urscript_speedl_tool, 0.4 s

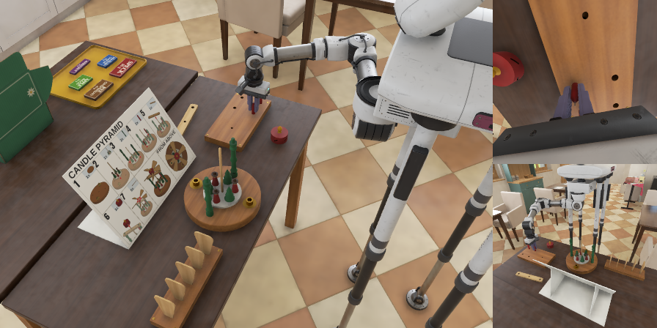R 29 1091 1300, 0 100 0, -92 0 40, 13. Base. Camera 1146, 0 73 68, 100 0 0

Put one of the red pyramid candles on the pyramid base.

speedl(in_tool([-0.001, 0.000, -0.024, 0.00, 0.00, 0.00]), a=5)
rq_move(255)
set_base([0.000, 0.000, 0.000])
